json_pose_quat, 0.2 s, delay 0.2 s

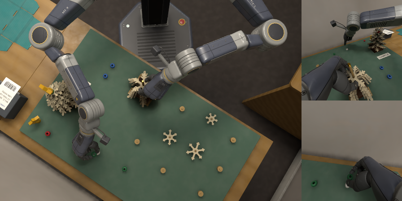R 713 -309 96, 36 22 -91, 60 -80 5, 7, tips 15 31 125, 16 64 126, 6 44 70, -10 40 61, -21 40 56. L 465 -92 151, -25 -34 -91, -80 60 -1, 18, tips 15 -24 124, 15 -70 126, 6 -43 74, -10 -40 66, -21 -39 59. Base. Camera 651 -78 1173, -12 1 -99, 7 100 0
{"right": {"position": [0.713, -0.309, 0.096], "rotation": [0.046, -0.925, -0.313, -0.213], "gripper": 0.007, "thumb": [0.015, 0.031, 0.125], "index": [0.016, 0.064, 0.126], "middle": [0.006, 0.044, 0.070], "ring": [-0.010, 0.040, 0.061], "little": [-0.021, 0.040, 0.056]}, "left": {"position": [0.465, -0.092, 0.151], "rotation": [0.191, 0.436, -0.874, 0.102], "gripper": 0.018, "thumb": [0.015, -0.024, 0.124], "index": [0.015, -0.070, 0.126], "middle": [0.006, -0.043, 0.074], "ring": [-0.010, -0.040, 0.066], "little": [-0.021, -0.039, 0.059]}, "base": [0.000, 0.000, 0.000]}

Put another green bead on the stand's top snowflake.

{"right": {"position": [0.641, -0.256, 0.146], "rotation": [0.067, -0.891, -0.401, -0.205], "gripper": 0.000, "thumb": [0.015, 0.037, 0.124], "index": [0.016, 0.058, 0.125], "middle": [0.006, 0.044, 0.068], "ring": [-0.010, 0.041, 0.060], "little": [-0.021, 0.040, 0.055]}, "left": {"position": [0.491, -0.061, 0.182], "rotation": [0.190, 0.443, -0.870, 0.103], "index": [0.014, -0.070, 0.126], "middle": [0.006, -0.044, 0.074], "ring": [-0.010, -0.041, 0.067]}, "base": [0.000, 0.000, 0.001]}
